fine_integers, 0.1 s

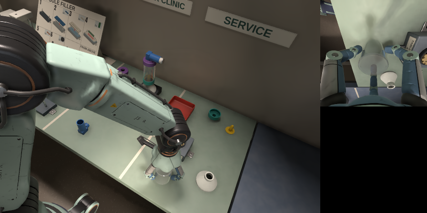R 315 -191 865, 0 0 -100, 93 -38 0, 60, tips 0 -39 146, 33 19 146, -33 19 146. Base. Camera 40 -324 1526, 56 36 -75, 61 -79 8
31505,-19089,86529,26067,17523,4,6014,0,-3883,14617,3258,1899,14592,-3253,1899,14590,0,0,0

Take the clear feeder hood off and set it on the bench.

31519,-19079,86564,26066,17523,10,7081,0,-4352,14619,3805,2217,14589,-3778,2216,14587,-17,-6,-1
